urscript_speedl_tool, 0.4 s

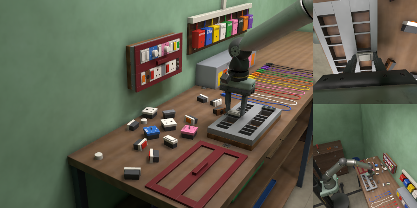R 277 483 1080, 1 100 2, -81 0 59, 45. Base. Camera 546, 0 39 92, 100 1 0

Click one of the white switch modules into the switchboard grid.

speedl(in_tool([0.000, 0.000, 0.044, 0.00, 0.00, 0.00]), a=5)
rq_move(175)
set_base([0.000, 0.000, 0.000])
